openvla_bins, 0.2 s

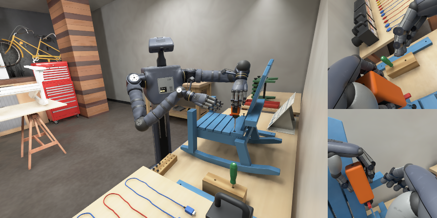R 301 -30 923, 89 41 19, 18 6 -98, 79, tips 15 0 125, 21 94 126, 4 94 126, -13 94 122, -28 93 107. L 394 -27 888, 7 95 30, 52 -29 80, 36, tips 15 -20 124, 20 -71 125, 4 -72 125, -13 -69 122, -28 -68 109. Base. Camera 664, -7 -95 -30

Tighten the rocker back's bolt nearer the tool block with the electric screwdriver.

136 131 123 143 152 129 212 128 128 128 128 128 128 128 128 128 128 128 128 128 128 128 128 128 128 128 128 128 56 128 128 128 128 128 128 128 128 128 128 128 128 128 128 128 128 128 128
